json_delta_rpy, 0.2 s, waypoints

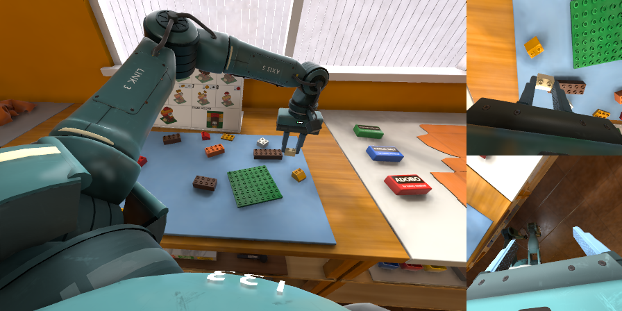R 359 -319 300, 0 0 -100, 0 -100 0, 110. L 539 171 74, 0 0 -100, -45 89 0, 30. Base. Head 38 41. Camera 96 52 417, 59 46 -66, 61 -79 0

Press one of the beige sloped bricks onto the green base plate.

{"right": {"position": {"x": 0.0, "y": 0.0, "z": -0.1}}, "left": {"position": {"x": -28.2, "y": 2.2, "z": -1.0}, "rotation": {"roll": -0.4, "pitch": 0.3, "yaw": -19.0}, "grip": 0.00}, "base": {"forward": -0.2, "left": 0.1, "turn_left": 0.0}, "head": {"pan": -0.1, "tilt": 0.0}}
